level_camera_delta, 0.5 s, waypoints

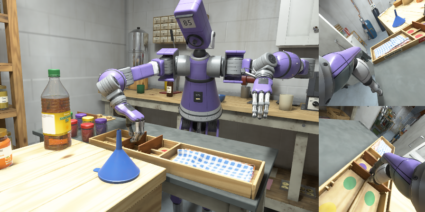R -87 281 831, 1 100 -1, 92 -1 -40, 0, tips 15 39 125, 21 54 125, 4 52 125, -13 51 122. L 365 171 824, -3 100 -8, 39 9 92, 96, tips 15 12 123, 21 -106 124, 4 -106 125, -12 -107 121. Base. Camera 333, 0 18 98, 100 -3 0

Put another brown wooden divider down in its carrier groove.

R500500500500500500507t500496500i500505501m500504499r500505500 L500500500t500500500i500500500m500500500r500500500
